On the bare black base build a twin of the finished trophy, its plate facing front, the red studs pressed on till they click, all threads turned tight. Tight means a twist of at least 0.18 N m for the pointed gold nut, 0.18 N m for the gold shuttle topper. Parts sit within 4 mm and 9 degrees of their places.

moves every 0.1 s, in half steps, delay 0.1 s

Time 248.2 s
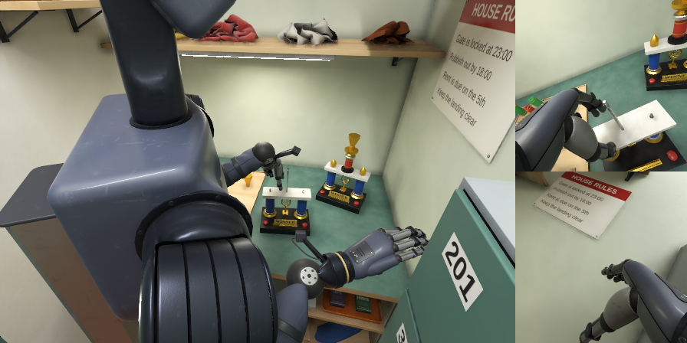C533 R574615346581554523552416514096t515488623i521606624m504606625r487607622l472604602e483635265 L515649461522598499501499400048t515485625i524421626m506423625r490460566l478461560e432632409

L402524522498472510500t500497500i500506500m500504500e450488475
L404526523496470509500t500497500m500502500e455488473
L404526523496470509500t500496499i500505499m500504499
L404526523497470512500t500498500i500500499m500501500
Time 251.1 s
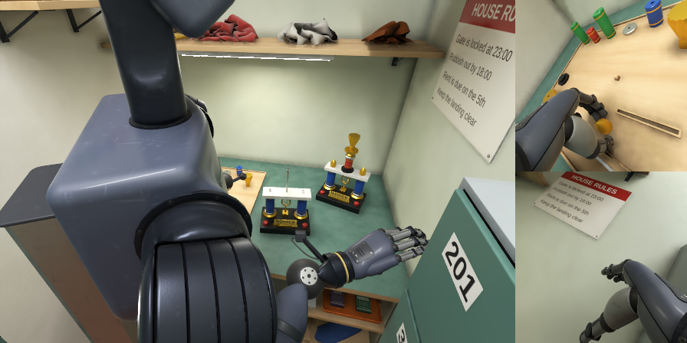C533 R573615346581553523551415514096t515488623i521606624m504606625r487607622l472604602e483635265 L452693475500600500562500421033t515477624i524429626m506429625r490460566l478461560e414626398

Li500506500m500505500
Lt500496500i500506500m500505500
Lt500496500i500506500m500505500
Lt500499500i500502500m500505500
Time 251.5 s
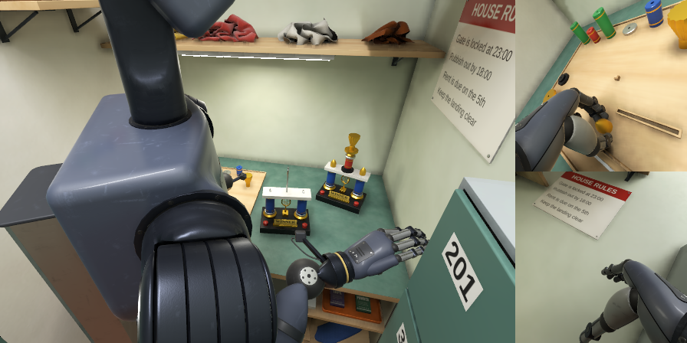C533 R574615346581553523551415514096t515488623i521606624m504606625r487607622l472604602e483635265 L452693475500600500562500421021t515472624i524436626m506436625r490460566l478461560e414626398

Lt500497499i499503499m500502499
Lt501488497i499507498m500504498r500499498l500500498
Lt502483495i499508497m500506497r500500497l501500497
Lr500500497
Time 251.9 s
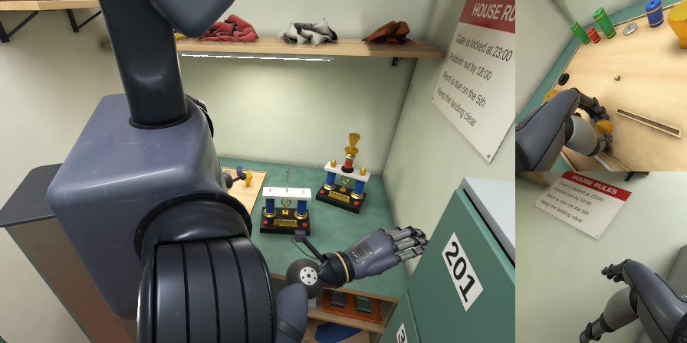C533 R573615346581553523551415514096t515488623i521606624m504606625r487607622l472604602e483635265 L452693475500600500562500421018t515472624i524438626m506438625r490460564l478461559e414626398

Li498509497m499507497r500500497l501499497
L500492500r500500497
L500482500r500500497l500500498
L500470500r500499497l500500498
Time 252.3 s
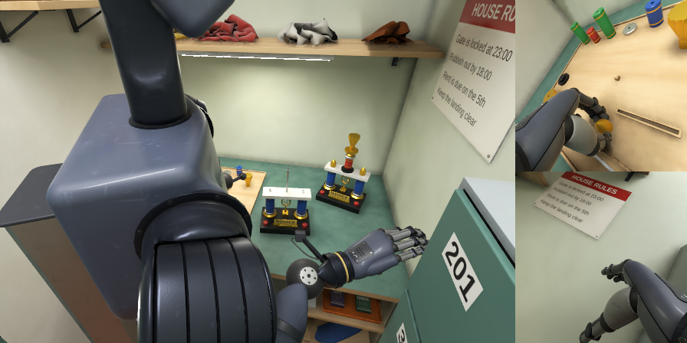C533 R573615346581553523551415514096t515488623i521606624m504606625r487607622l472604602e483635265 L452692475500600500562500421017t515471624i524438626m506438625r490460561l479460555e413625398

L500460500
L500460500r500499498l500499498
L500466500e489492506
L500478500
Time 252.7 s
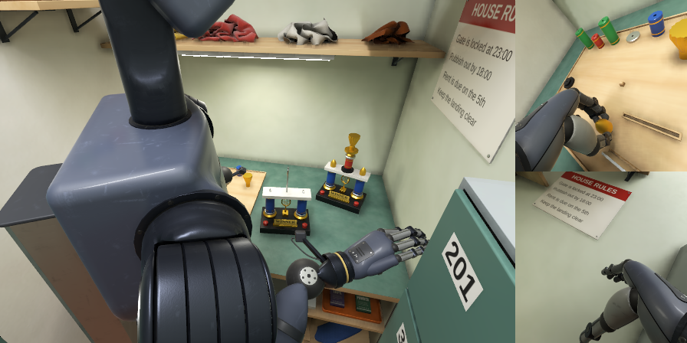C533 R573615346581553523551415514096t515488623i521606624m504606625r487607622l472604602e483635265 L452685475500600500562500421017t515471624i524438626m506438625r490459558l478460553e411624398

L499488502r500499498l500499499
hold
L500498500
hold
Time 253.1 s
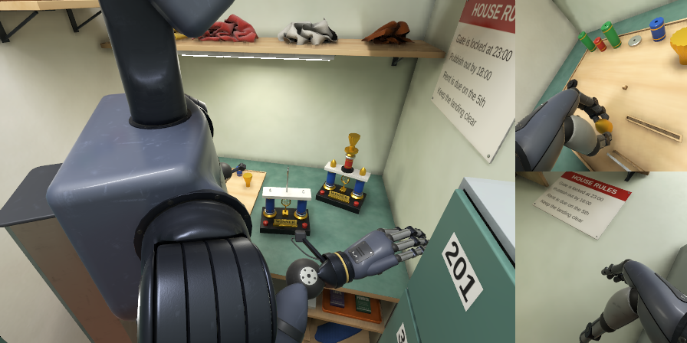C533 R574615346581553523551415514096t515488623i521606624m504606625r487607622l472604602e483635265 L452682476500600500562500421017t515471624i524438626m506438625r490458556l478458551e411624398

hold
L507476503500504500500
L517454510500508500500
L540454524500520500500
L564468539500532500500e508494556
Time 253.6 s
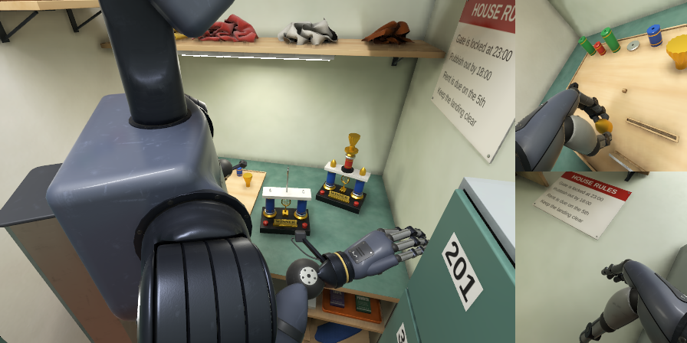C533 R573615346581553523551415514096t515488623i521606624m504606625r487607622l472604602e483635265 L454676477500600500558500419017t515471624i524438626m506438625r490458556l478458551e410623402

L577480548500536500500e516494568
L576486549500536500500
L577488548501538498500t501483495i499511497r499499500
L577486548501540498500t501481494i498512496m500508497
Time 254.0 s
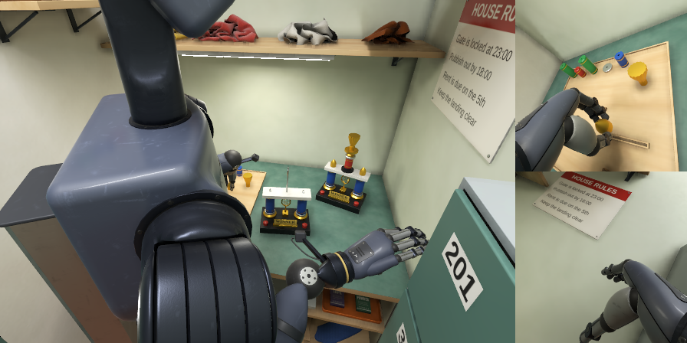C533 R574615346581554523552416514096t515488623i521606624m504606625r487607622l472604602e483635265 L471672487500600500534500406017t515471624i524438626m506438625r490458556l478458551e415622416

L577486548500538500500t502479493i498513496m500509496e526486564
L575486547500538500500e528482565
L576486545501538498500e530482560
L575486542501538498500
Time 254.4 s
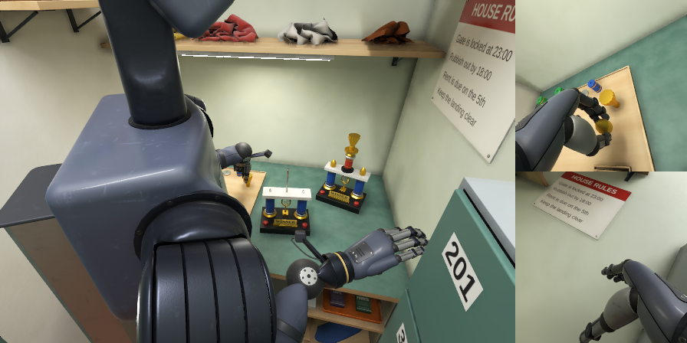C533 R573615346581553523551415514096t515488623i521606624m504606625r487607622l472604602e483635264 L487669498500600500506500400017t514470624i524439626m506438625r490457556l478458551e422619430

L572486539501538498500
L569486533499538497500
L566486525499538497500
L564486520501538498500
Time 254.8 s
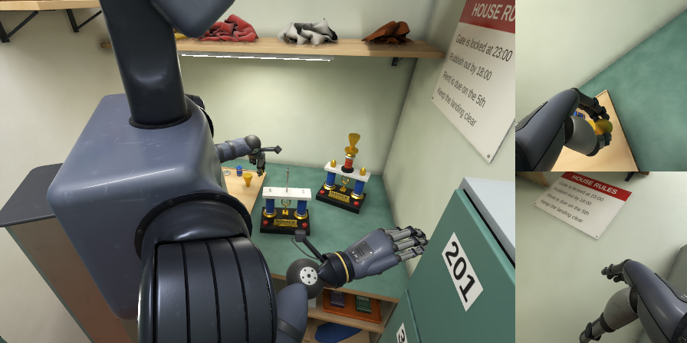C533 R574615346581553523551415514096t515488623i521606624m504606625r487607622l472604602e483635265 L503666506500600499477499403017t514470624i524439626m506438625r490457556l478458551e429614441

L560488513501538498500
L556488507501538498500
L552486501501538498500
L548486495501538498500
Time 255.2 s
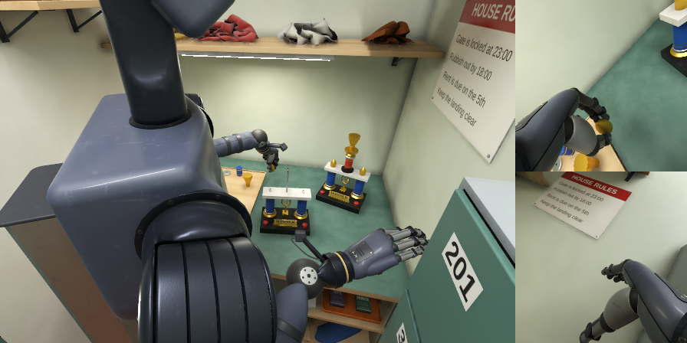C533 R574615346581553523551415514096t515488623i521606624m504606625r487607622l472604602e483635265 L516664508500600500450500413017t514470624i524439626m506438625r490457556l478458551e434610448

L544486489500538500500
L542486484500538500500
L539486476499536497500
L535488470499536497500
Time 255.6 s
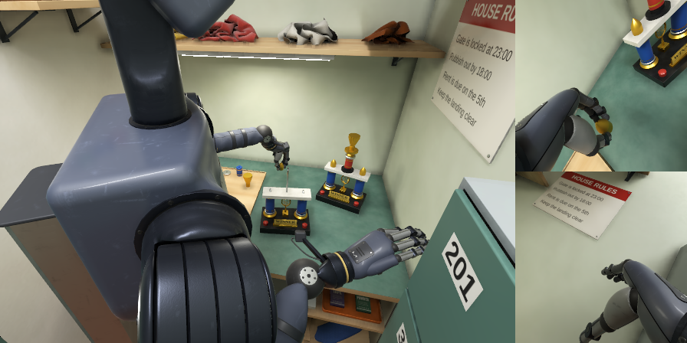C533 R574615346581553523551415514096t515488623i521606624m504606625r487607622l472604602e483635265 L526661506500600500428500431017t514470624i524439626m506438625r490457556l478458551e437606452

L532486464501538498500
L528486458500538500500
L524488451498538499500t504482495i498511496m500507497l500500499
L522488446498538499500t504480494i497512496m500508497
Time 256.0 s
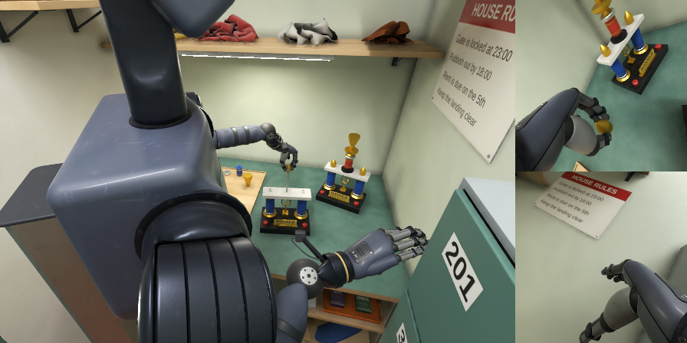C533 R573615346581553523551415514096t515488623i521606624m504606625r487607622l472604602e483635265 L532658498501600500411500454017t514470624i524439626m506438625r490457556l478458551e438602455

L520488441500538500500t503482495i498511496m500507498
L519486438500538500500t503480494i498512496m500508497
L520486436498538499500t502485496i498510497m500505498
L519486438498538499500t502483495i498511496m500506497
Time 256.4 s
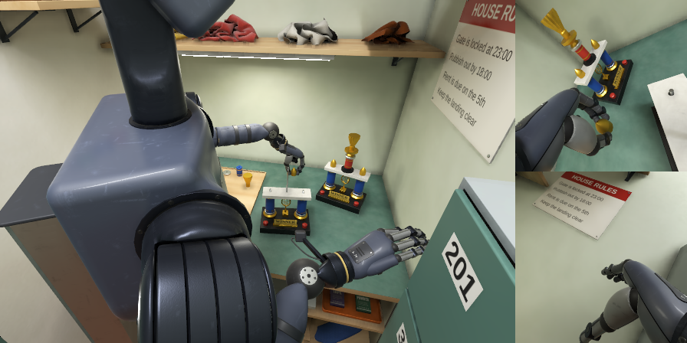C533 R573615346581553523551415514096t515488623i521606624m504606625r487607622l472604602e483635265 L537656485501600499402500481017t515471624i524438626m506439625r489457556l478458551e438600456

L519488438498538499500t503481494i498512496m499507497
L517488437500538500500t503483495i498511497m499506498
L516486439501536498500t502485496i498510497m500505498
L516488444498534499500
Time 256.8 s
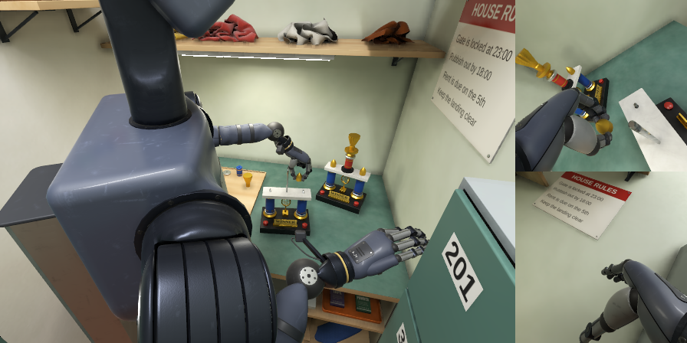C533 R574615346581553523552415514096t515488623i521606624m504606625r487607622l472604602e483635265 L541653471501600499400501510017t515471624i524438626m506439625r489457556l478458551e440600457

L513490456498528499500
L509494469500518500500
L504496482500510500500
L501498492
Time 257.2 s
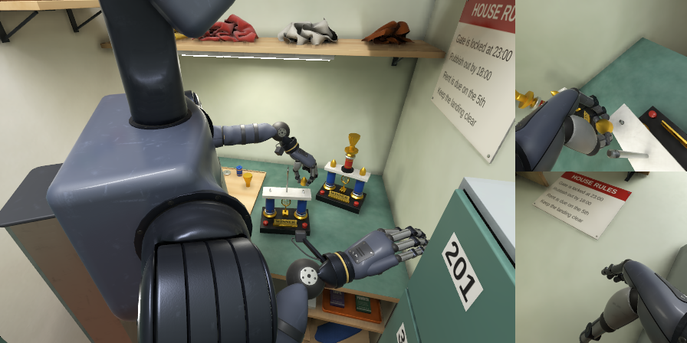C533 R574615346581553523552416514096t515488623i521606624m504606625r487607622l472604602e483635265 L543651462501600499404501527017t515471624i524438626m507439625r489457556l478458551e443600457

L501498498498502499500
hold
L500500500
hold
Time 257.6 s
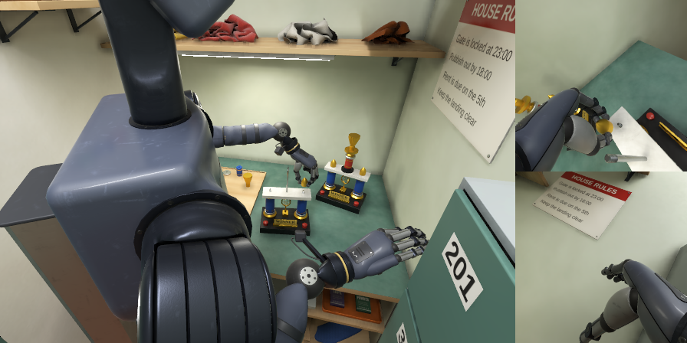C533 R574615346581553523552415514096t515488623i521606624m504606625r487607622l472604602e483635265 L543651462501600498404502529017t515471624i524438626m507439625r489457556l478458551e443601457

L499500497
L497504483
L493510473497500501500
L493514477
L496514489
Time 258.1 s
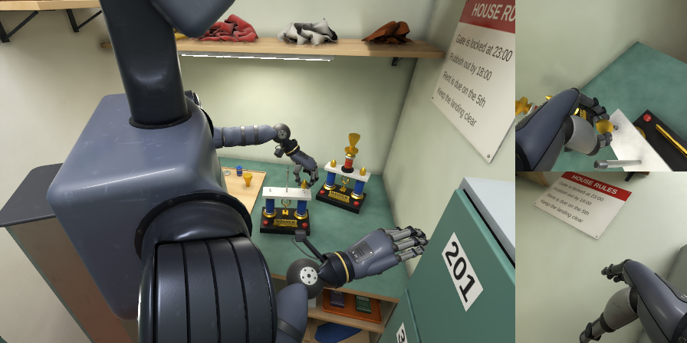C533 R574615346581553523551415514096t515488623i521606624m504606625r487607622l472604602e483635265 L542653458501600497404501529017t515471624i524438626m507439625r489457556l478458551e442601456

L499514497
L500512500
L500506500
hold
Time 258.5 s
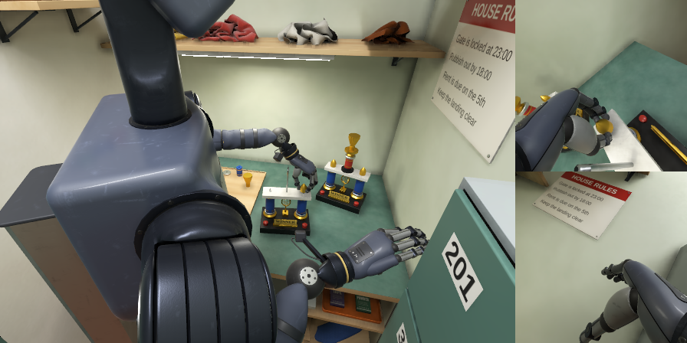C533 R574615346581553523552416514096t515488623i521606624m504606625r487607622l472604602e483635265 L542655457501600497404502529017t515471624i524438626m507439625r489457556l478458551e442602456

hold
L501502498504500502500
L499506497506500501500
L499506497
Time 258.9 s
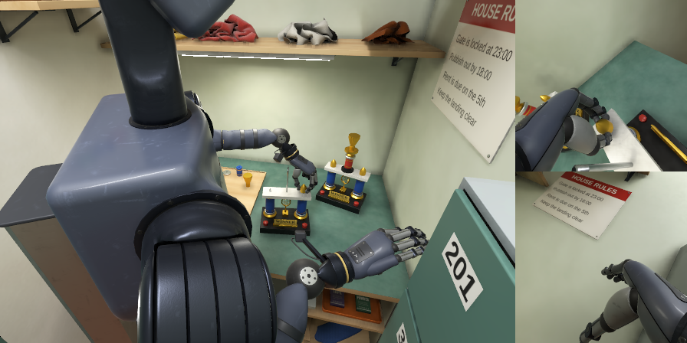C533 R573615346581553523551415514096t515488623i521606624m504606625r487607622l472604602e483635265 L542656457500600499404501529017t515471624i524438626m507439625r489457556l478458551e442602456

L500506500502502501500
L500504500500512500500
L500502500500526500500t503483495
L500504500501556503500t503481494i498511496m499506498
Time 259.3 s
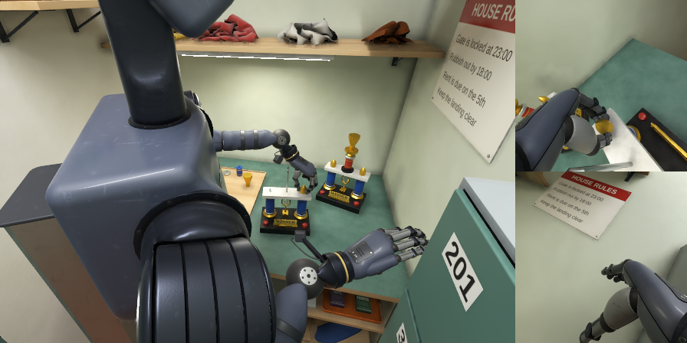C533 R573615346581553523551415514096t515488623i521606624m504606625r487607622l472604602e483635265 L542656457501600500406501535017t515471624i524439626m507439625r489457556l478458551e443602456

L500504500501584503500t503483495i498510496m500505498
L500504500500600500500t502483495i498511496m500505498
L500504500498604499500t502481494i497513496m500506498
L500502500497604501500t502478493m499507498
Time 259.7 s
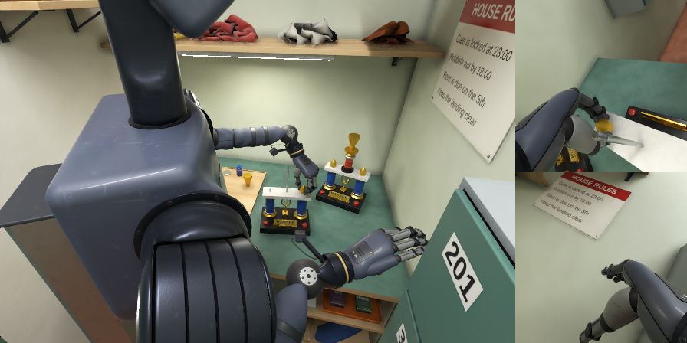C533 R573615346581553523551415514096t515488623i521606624m504606625r487607622l472604602e483635265 L542657457500600501444500583017t516471624i524438626m506439625r489457556l478458551e459602457

L500502500499604502500i497514495
L500502500502606501500m500507497
L500502500500600500500t501479493
L500502500499566502500
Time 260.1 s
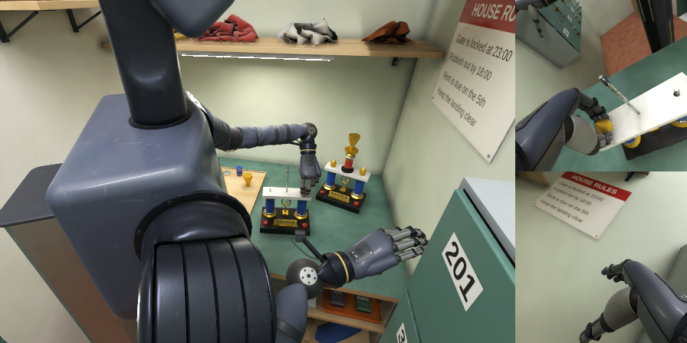C533 R573615346581553523551415514096t515488623i521606624m504606625r487607622l472604602e483635265 L542657457501600500518500598017t516470624i523438626m506439625r489457556l478458551e480599455

hold
L499502502502506501500
hold
Lt501483495i499511497m500505498
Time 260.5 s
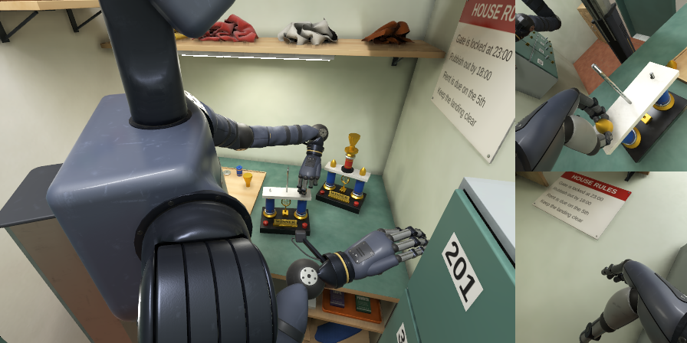C533 R573615346581553523551415514096t515488623i521606624m504606625r487607622l472604602e483635265 L542657457500600500538500593017t516470624i523438626m506439625r489457556l478458551e483598454

Lt500494498i500504499m500502499
Lt500501500i500499500m500499500
Lt500502500i499498500m500498500
Lt500503500i499497500m500497500
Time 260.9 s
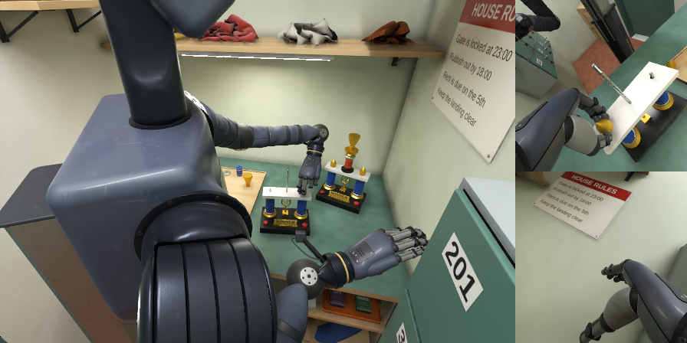C533 R574615346581553523551415514096t515488623i521606624m504606625r487607622l472604602e483635265 L542657457500600500538500593020t516472624i524436626m506438625r489457556l478458551e483598454

Lt500503500i499497500
Lm500498500
Lt501500500m500499500
Li500499500m500498500r500500501l500500501
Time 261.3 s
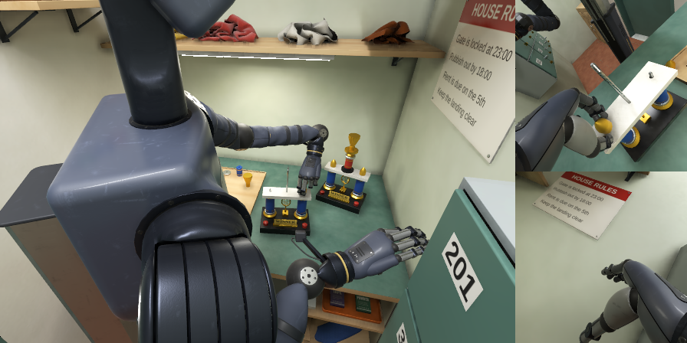C533 R574615346581553523551415514096t515488623i521606624m504606625r487607622l472604602e483635265 L542657457500600500537500593026t516474624i523433626m506434625r489457556l478458551e483598454

Lt500499500r500503503l501501503
Li501500499r500502506l501503504
Lr500500505l501501504
Lt499500500r500500503l500500502
Lr500500502l501500502
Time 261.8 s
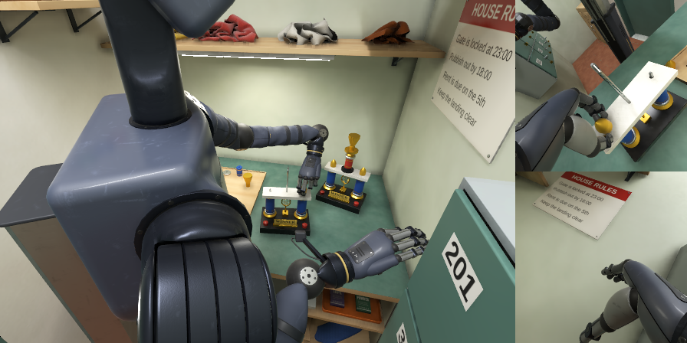C533 R574615346581553523551415514096t515488623i521606624m504606625r487607622l472604602e483635265 L542657457500600500537500593026t516474624i524433625m506433625r490459562l478460555e483598454

L500500500500494500500r500500502l500500502
L500502500500490500500r500500502
L500502500500492500500r500500502l500500502
hold
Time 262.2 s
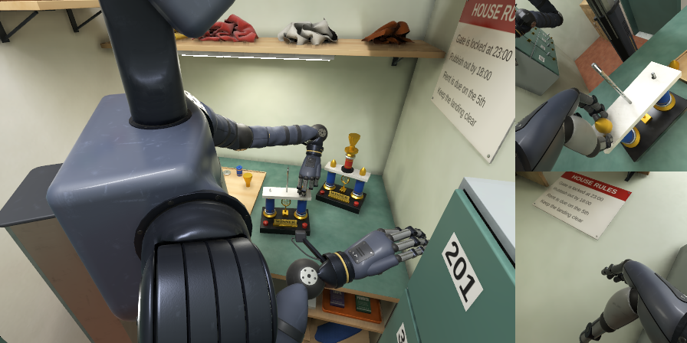C533 R573615346581553523551415514096t515488623i521606624m504606625r487607622l472604602e483635265 L542657457500600500533500594026t515474624i524433625m506433625r490459564l478460558e482599454

hold
L498500499500494500500r500501501l501500501
L498500499500482500500
L500500500500450500500
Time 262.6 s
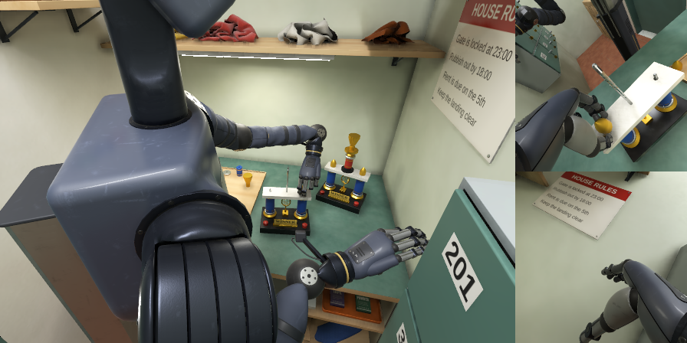C533 R574615346581554523552416514096t515488623i521606624m504606625r487607622l472604602e483635265 L542657457500600500527500596026t515474624i524433625m506433625r490460566l479461559e480599455

L500500500500418500500
L498500499500402500500
L498500499501398498500
L498498499501398498500
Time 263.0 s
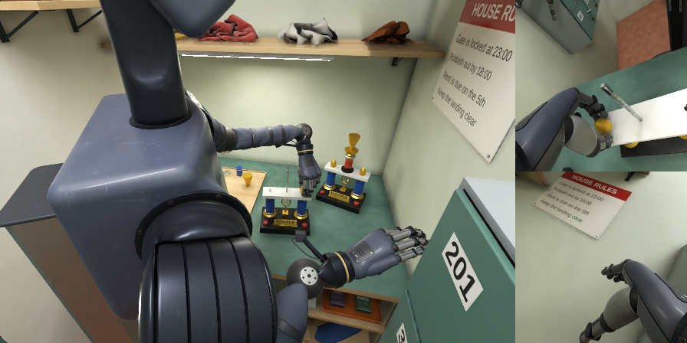C533 R573615346581553523551416514096t515488623i521606624m504606625r487607622l472604602e483635265 L542658457499600501461499592026t515474624i524433625m506433625r490460566l479461559e463603457

L500498500499398497500
L501500498499400497500e411490502
L501500498501402498500e425500491
L502498496501404498500e445544456
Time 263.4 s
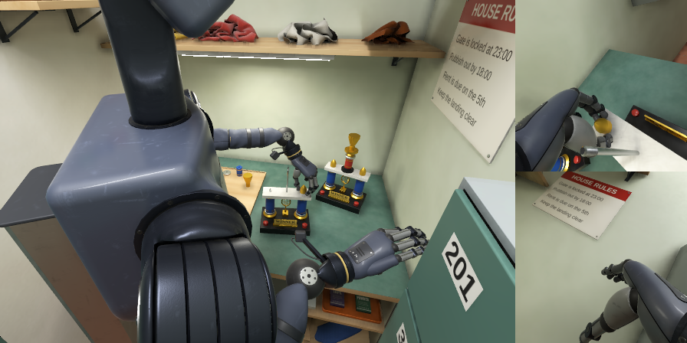C533 R573615346581553523551415514096t515488623i521606624m504606625r487607622l472604602e483635264 L542657457499600500409499541026t515474624i524433625m506433625r490460566l479461559e444602456

L501500498499406497500e463568435
L500500500501434498500
L500498500502472501500
hold
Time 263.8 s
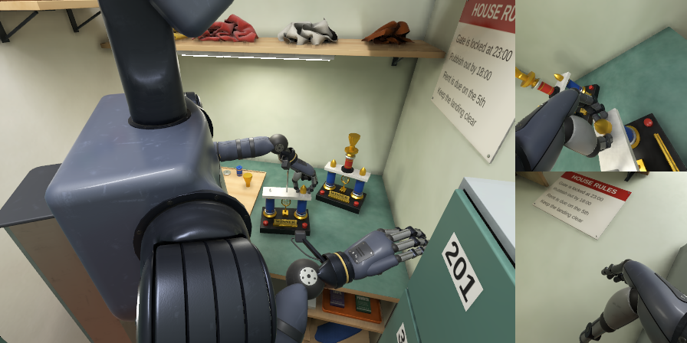C533 R573615346581553523551415514096t515488623i521606624m504606625r487607622l472604602e483635264 L542657457500600500400500494026t515474624i524433625m506433625r490460566l479461559e439612447

L501502503500500500500
hold
Lt500498500i500502500m500502500
L499500497500506500500t500497500i500501500m500501500
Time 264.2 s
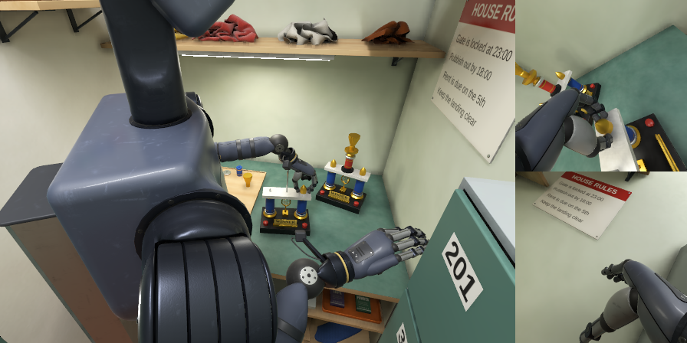C533 R573615346581553523551415514096t515488623i521606624m504606625r487607622l472604602e483635264 L542657457500600500400500494025t515474624i524433625m506433625r490460566l479461559e439612447

L499500497500512500500t501489497i499505499m500505498r500500498l500500499
L500500500500528500500t502479493i499510497m499510496r500500497l500500497
L502500501500546500500t503473490i498512496m499512495
L502500501500566500500t502475491r500500497l501499497
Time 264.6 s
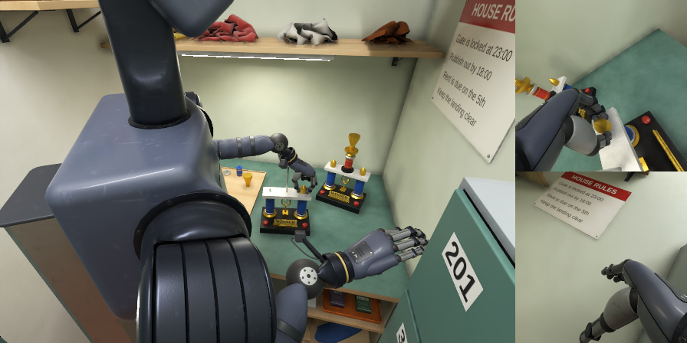C533 R573615346581553523551415514096t515488623i521606624m504606625r487607622l472604602e483635264 L542657457500600500401500515017t517469623i523438624m506437624r490460563l478461557e440608451

L502500501500582500500r500500497e545480527
L504500502500592500500t500478492i499509497m500510496l501499498
L504500500500594500500t499480493i499508498m500509497r500499497l500500498
L503500499498594499500t499482493i499507498m500508497l500500498
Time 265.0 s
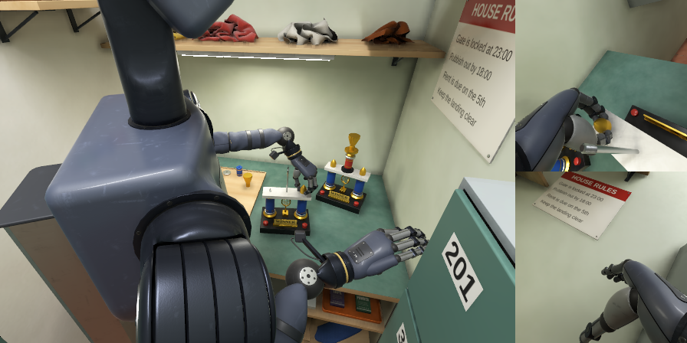C533 R573615346581553523551415514096t515488623i521606624m504606625r487607622l472604602e483635265 L542657457500600501430499572016t517469624i523437624m505437624r490460560l479459554e452605455

L503500499498594499500t498483495i499506499m500507498r500499497l500500498
L503500499500594500500t498485496m500506498l500499498
L503500499500594500500t498486496i500506499r500499498
L503500497499594502500t497488496i500505498m501505498l500499499
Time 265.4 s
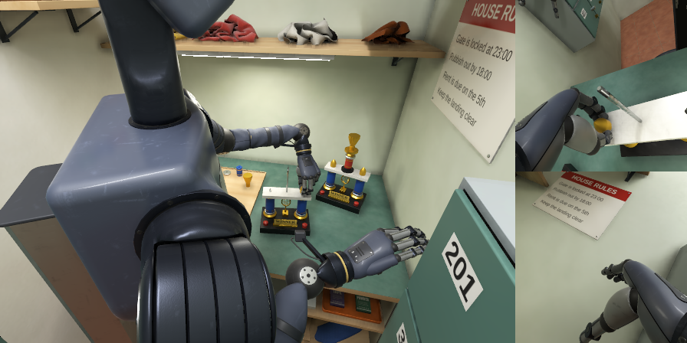C533 R573615346581553523551415514096t515488623i521606624m504606625r487607622l472604602e483635265 L542657457501600500492500600017t517469624i523437625m505437625r490459557l478459552e471602455

L503500497501592503500t497491497i500503499m501504499r500499499
L503500499501564503500t497492497i499502499r500499499e554480491
L501498498r500499499
L501498498500506500500t497491497i499503499
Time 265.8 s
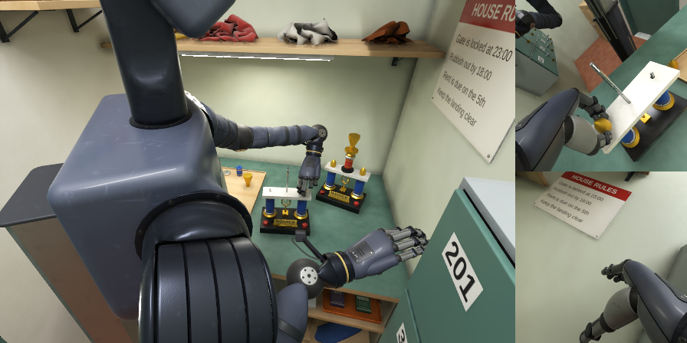C533 R574615346581553523552415514096t515488623i521606624m504606625r487607622l472604602e483635265 L542657457500600500537500593018t516469624i524436625m507436625r490458556l478458551e483599454

Lt498489497i499504499m500506498
Lt498487496i499505498m499506497
Lt498489497i499504499m500506498
L502500496500496500500t499496499i500502500m500502499
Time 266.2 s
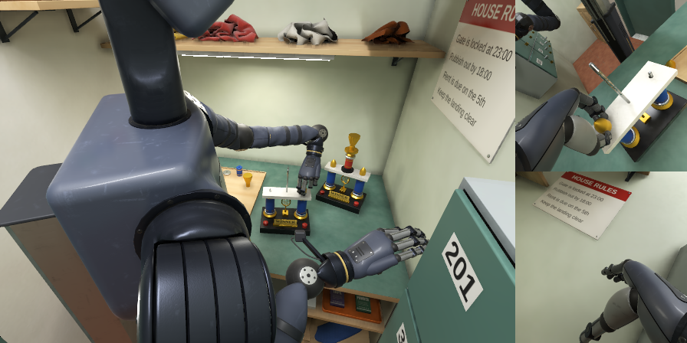C533 R573615346581553523551415514096t515488623i521606624m504606625r487607622l472604602e483635265 L542657457500600500537500593018t516469624i523437624m506436625r490457556l478458551e483599454

L502500496500488500500t500501500i500499500m500499500
L501500498500456500500t500502500i500498500m500498500
L501500498500420500500
L498500499500400500500
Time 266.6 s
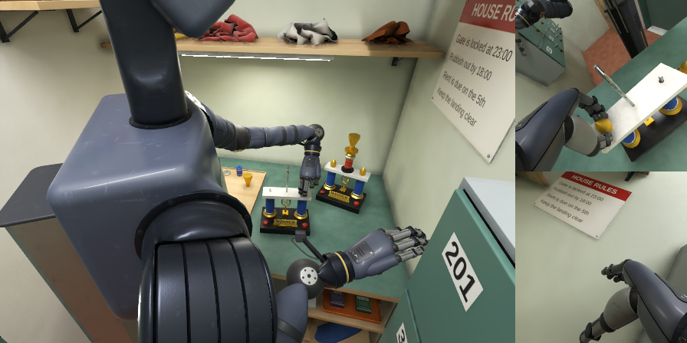C533 R574615346581554523552416514096t515488623i521606624m504606625r487607622l472604602e483635264 L542657457500600500505500600023t516472624i523435625m506434625r490457556l478458551e475601455

L497500501500396500500
L497500501500396500500i500501500e395504510
L498498499501394498500
L498498499501396498500
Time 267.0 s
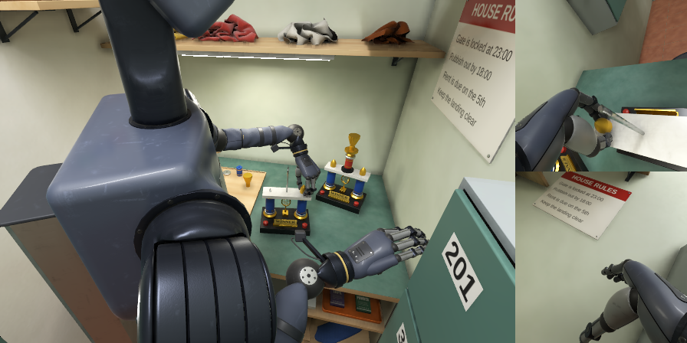C533 R573615346581553523551415514096t515488623i521606624m504606625r487607622l472604602e483635264 L542657457499600500433499575023t515472624i523435625m507434625r490457556l478458551e454602457

L501500498501400498500e421502491
L502500496501402498500e440542458
L501500498501400498500e458570433
L500500500501424498500t500498499
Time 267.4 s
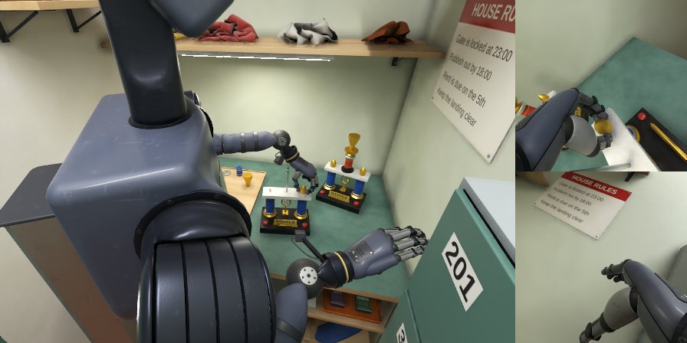C533 R573615346581553523551415514096t515488623i521606624m504606625r487607622l472604602e483635264 L542657457500600500401500510023t515473624i523435625m507434625r490457556l478458551e440610450

L502498501501464498500
hold
hold
Lt501500501i500499501r500501502l500501502
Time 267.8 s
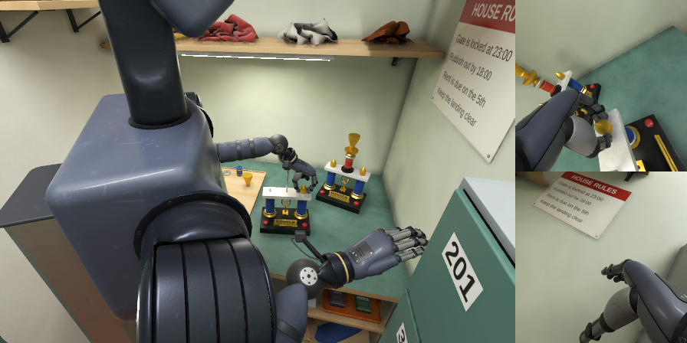C533 R573615346581553523551415514096t515488623i521606624m504606625r487607622l472604602e483635265 L542657457501600500400501494023t515473623i523435625m507434625r490457556l478458551e439612447

L500500500500506500500t500498500i500499500m500501500r500502510l501503508
L500500500500516500500t501489498i500504499m499505499r500502508l501502506
L500502500502532501500t502479494i499510497m499510497r500500502l501500502
L500500500500550500500t502473490i498513496m499512495r500500497l501500498
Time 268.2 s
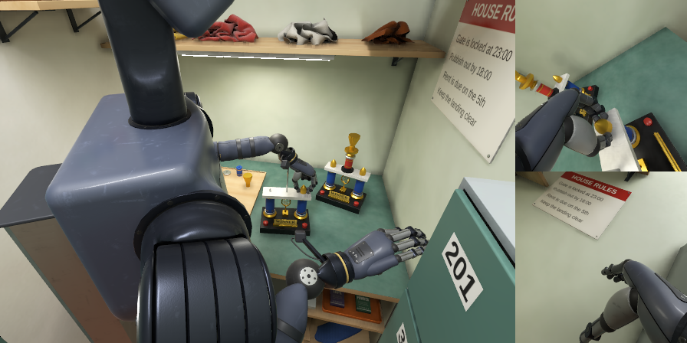C533 R573615346581553523551415514096t515488623i521606624m504606625r487607622l472604602e483635265 L542657457500600500400500507018t516470624i524437625m506438624r490459563l479460557e440610449

L502500501499570502500t502477492i498510497m500508496l501500498e530474531
L502500501500584500500t501478492i498511496m500510496r500500497l500500498
L503500499500592500500t500480493i499511497m500509497l500500498
L503500499500594500500t499482494i499510497m500507497r500500497l500500498
